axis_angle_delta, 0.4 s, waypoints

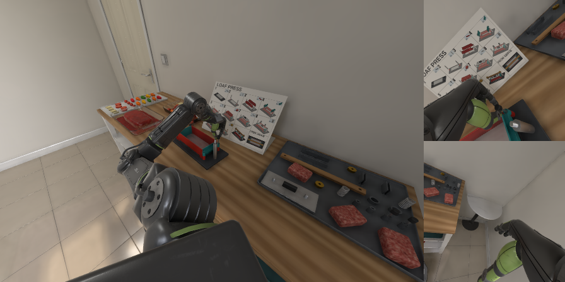R 279 -286 366, 0 0 -100, 100 0 0, 96, tips 15 -12 123, 21 106 124, 4 106 125, -13 107 122, -28 104 102. L 258 594 111, 4 5 -100, -91 -41 -5, 2, tips 15 -34 124, 16 -57 125, 7 -46 63, -10 -43 56, -22 -42 51. Base. Head 71 37. Camera 47 83 497, 26 75 -60, 94 -33 0

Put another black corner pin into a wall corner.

right thumb: 0.0 0.0 0.0
left position: 0.1 0.1 -0.9; rotation: 0.00 -1.00 0.01 0.1; gripper: 0.0; thumb: 0.2 -1.6 -0.5; index: 0.2 1.6 -0.6; middle: 0.0 0.1 0.0; ring: 0.0 0.0 0.0; little: 0.0 0.0 0.0
base: 0.0 0.0 0.0
